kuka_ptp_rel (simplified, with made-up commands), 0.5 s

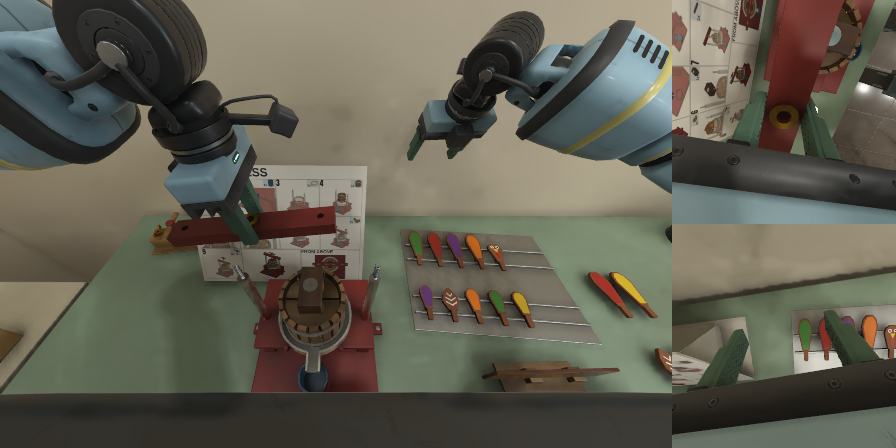R joints 117 39 -78 91 -105 88 47, 617 -210 291, 41 3 -91, 7 -100 0, 80. L joints 122 38 -75 118 -72 98 -6, 391 120 310, 0 -11 -99, -100 -1 0, 36. Torso joints 441. Base. Head 0 48. Camera 174 0 551, 67 0 -74, 0 -100 0

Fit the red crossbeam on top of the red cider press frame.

R: PTP_REL {A1 0.01, A2 -0.15, A3 -0.03, A4 -0.16, A5 -0.02, A6 0.01, A7 -0.02}
L: PTP_REL {A1 4.64, A2 -15.23, A3 -1.39, A4 -1.65, A5 3.06, A6 1.96, A7 12.75}
L: GRIP(0.3)
